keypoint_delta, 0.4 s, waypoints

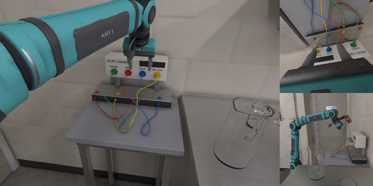R 9 234 623, 5 91 41, -99 0 12, 66. Camera 1374, 2 50 87, 100 -3 0

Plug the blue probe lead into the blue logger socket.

done
